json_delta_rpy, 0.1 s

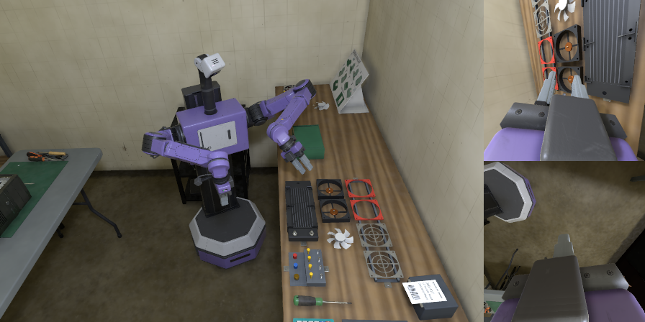R 578 -115 983, 0 0 -100, 100 -1 0, 0. L 539 283 984, 56 40 -73, -52 -51 -68, 34. Base. Camera 1546 -318 1964, -75 23 -62, 35 93 -8

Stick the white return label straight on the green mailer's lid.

{"right": {"position": {"x": 0.3, "y": 0.6, "z": 0.0}}, "left": {"position": {"x": -0.6, "y": 0.4, "z": 0.0}}, "base": {"forward": 1.0, "left": 0.0, "turn_left": -0.1}}
